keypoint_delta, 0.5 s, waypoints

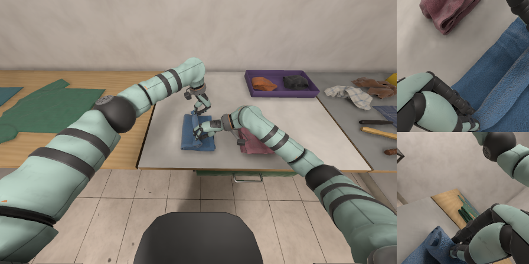R 2 451 294, -48 88 -1, -88 -48 -2, 1, tips 13 33 105, 18 47 107, 3 48 106. L -2 451 431, -42 91 -1, -91 -42 -3, 1, tips 13 -27 105, 18 -41 105, 3 -40 105. Base. Head 0 45. Camera 1328, 0 81 58, 100 0 0

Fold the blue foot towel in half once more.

R515512499490496499499499499t506540473i497469481m502484491 L516512499498498501490495501t506456473i497526483m501514491 B500500500 E500500
